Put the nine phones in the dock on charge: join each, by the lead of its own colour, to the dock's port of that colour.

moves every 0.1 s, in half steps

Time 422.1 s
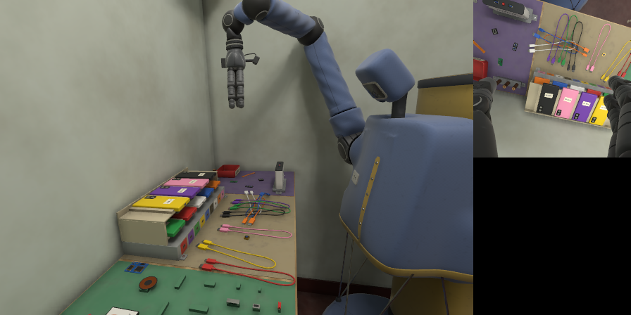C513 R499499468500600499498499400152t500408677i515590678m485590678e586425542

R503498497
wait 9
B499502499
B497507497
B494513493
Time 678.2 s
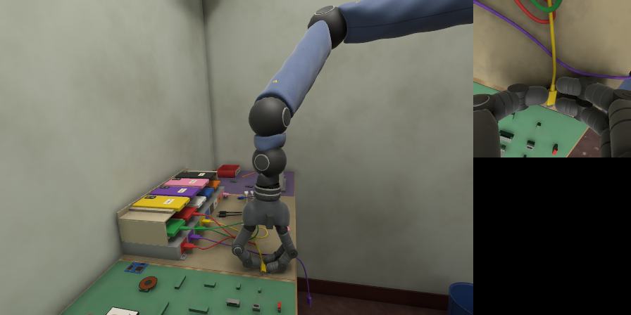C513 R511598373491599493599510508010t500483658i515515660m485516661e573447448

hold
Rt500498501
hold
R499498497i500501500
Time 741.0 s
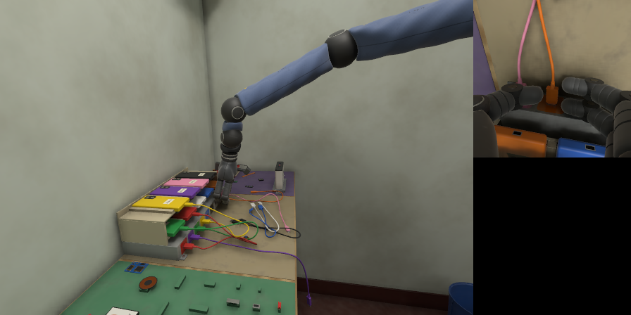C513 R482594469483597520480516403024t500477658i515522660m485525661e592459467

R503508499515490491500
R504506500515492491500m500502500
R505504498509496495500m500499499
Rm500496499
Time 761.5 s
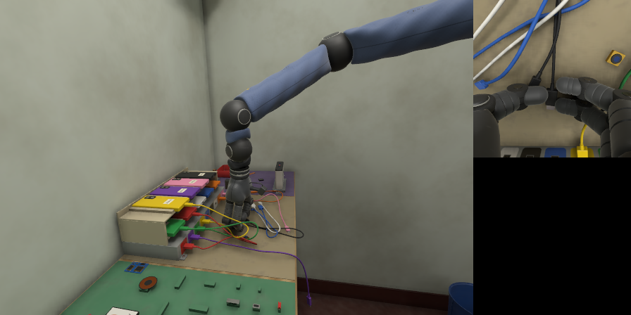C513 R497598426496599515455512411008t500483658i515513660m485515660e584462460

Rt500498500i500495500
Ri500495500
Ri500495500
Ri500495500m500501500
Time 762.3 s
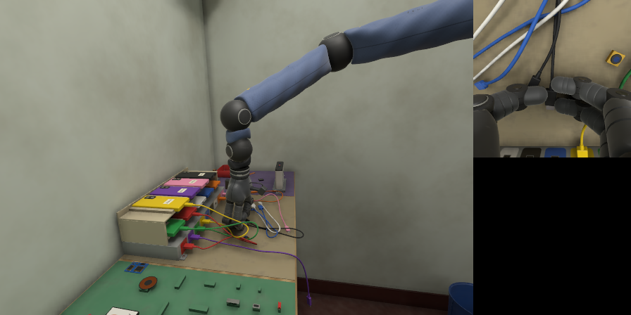C513 R498598426496599515455512411006t500483658i515508661m485514660e585463460

R501484498t500509496
R501470498
R501460498t500507497i500494496m500494497e499474502
R502462496e501478503
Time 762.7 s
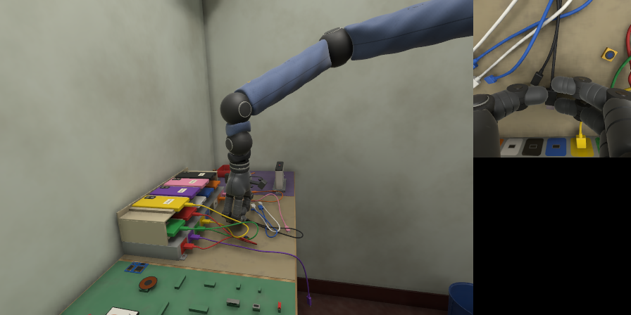C513 R498592426496599515456511411006t500483659i515508661m485514661e585459461

R502474496e498490499
Re497498497
hold
hold
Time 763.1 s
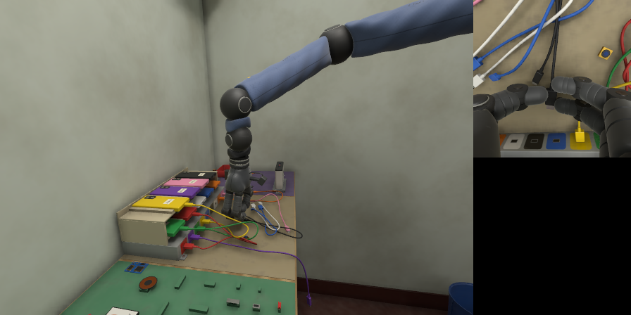C513 R498590426496599515455511411006t500483659i515508661m485514661e585457461

hold
hold
R503488499501500503500
R506478500501498507500
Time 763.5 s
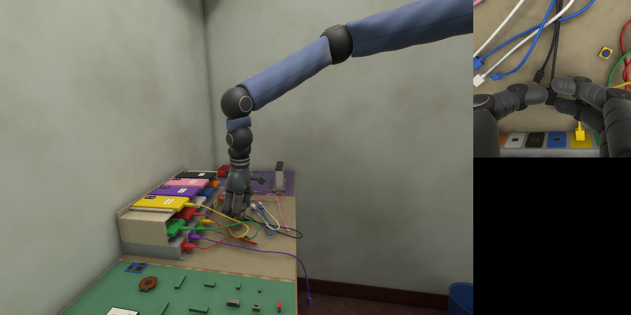C513 R498588426495599515455511411006t500483659i515508661m485514661e586456462

R510468502502498512500
R514460502501498513500
R518450503502498516500
R520440504504498517500
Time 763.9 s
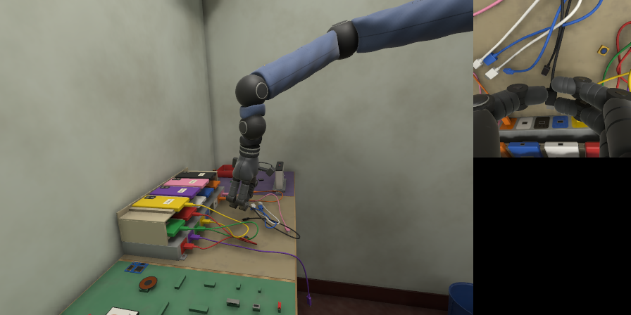C513 R501579428483597517456508411006t500483659i515508661m485514661e594452469

R523430503503498519500e549464540
R527422503504498521500e556460543
R530408501506498522500e561456541
R532400502505500524500e564454539
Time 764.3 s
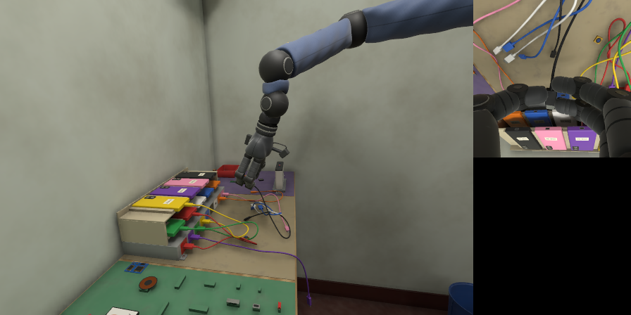C513 R506561429467592520456504410006t500483659i515508661m485514661e606441478

R533390503505500524500t500508496i500493496m500493497e568454539
R533376503507500525500t500507497e568444535
R532378500508502523500t500508496e559444525
R529374499507504520500t500509495i500492495m500492496e553442518
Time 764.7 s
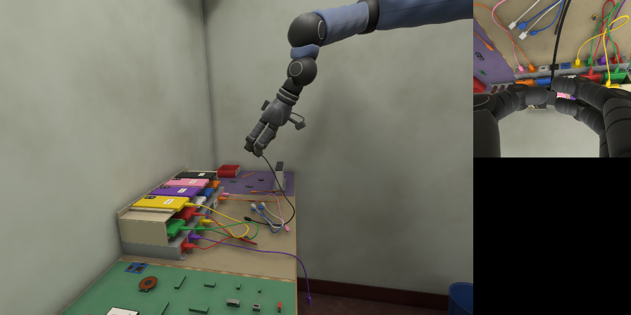C513 R513534430451583525455500411006t500483659i515508661m485514661e620429485

R525372497506504516500t500510495i500491495m500491496e544440509
R520374498507504514500e536434502
R516374498508506512500e526432494
R514374497507506509500e524430488
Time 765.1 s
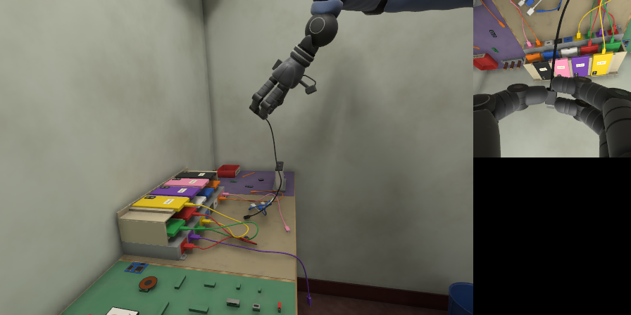C513 R517506430443576531452500412005t500483659i515508662m485514661e629413485

R510384496506506507500e521436487
R509390495505506504500e520442489
R506402496503506503500e518450488
R502410496503504503500e519450486
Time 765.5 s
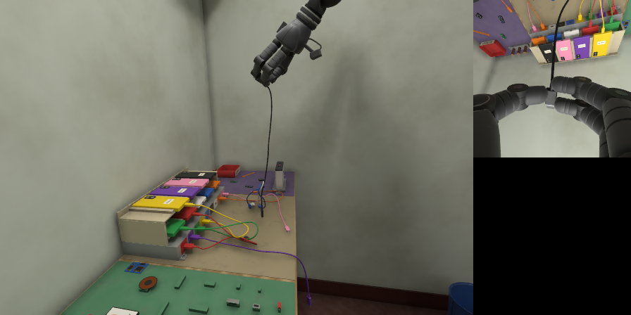C513 R519483430441573535449500414005t500483659i515508662m485514661e633399482

R502422496504504502500e522434479
R502432494504504502500e527418470
R502444494t500509495i500492495m500492496e530422469
R502454496502502501500t500508495e528438475
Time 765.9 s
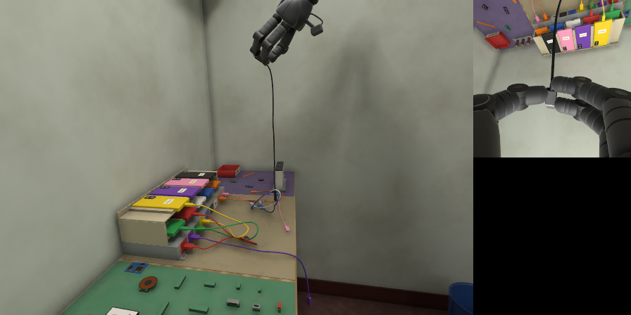C513 R519469429441571537447500415005t500483659i515508662m485514661e638382475

R501466498t500508496i500493496m500493496e522458483
R501476498500502500500e517472490
R503486497e510488496
Re505502504
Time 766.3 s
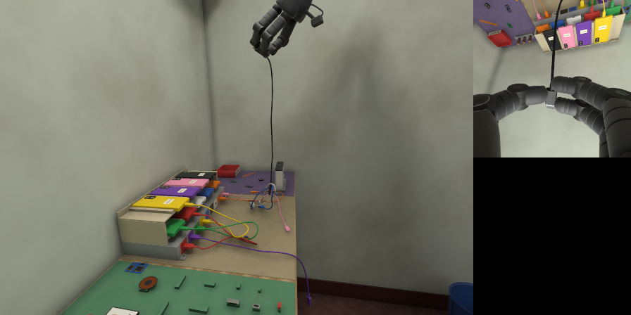C513 R520465430441571538446500416005t500483659i515508662m485514661e641374471

hold
hold
hold
R500496496
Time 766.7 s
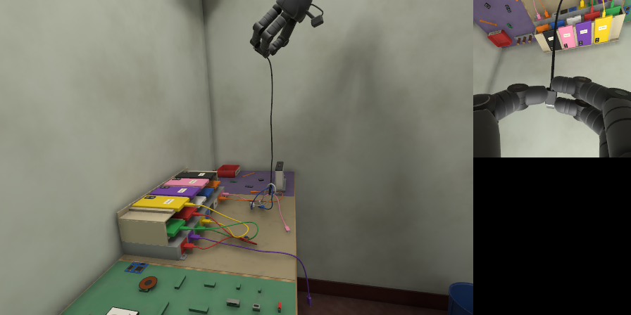C513 R519465430441571538446500416005t500483659i515508662m485514661e641374471

R501496498e508504508
R500496504500498500500e516498504
R500496511e522500509
R502496516499496502500e525512517
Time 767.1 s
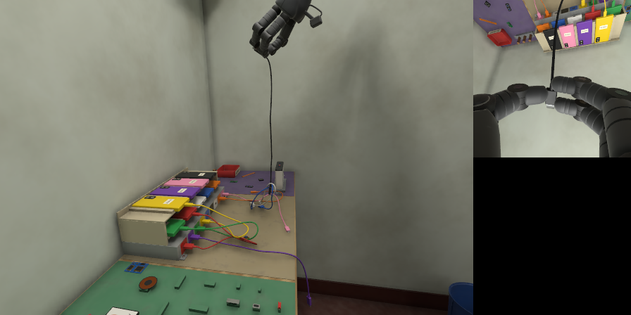C513 R519465432440571537447500415005t500483659i515508662m485514661e643373471

R501496518e527520524
R500494520500496500500
R500496520500496500500
R500496520500496500500
